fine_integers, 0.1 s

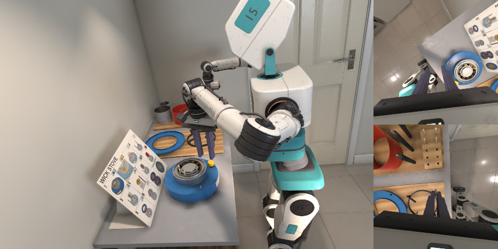R 381 -447 182, 0 -1 -100, -98 17 -1, 7. L 330 270 307, -1 -1 -100, 92 -38 0, 37. Base. Camera 182 1012 829, 23 -86 -45, -97 -17 -18
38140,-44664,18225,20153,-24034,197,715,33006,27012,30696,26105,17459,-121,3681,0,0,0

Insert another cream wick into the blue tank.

38579,-38141,18725,20184,-24056,41,616,33035,27019,30715,26096,17453,-125,3681,-2,-2,-2
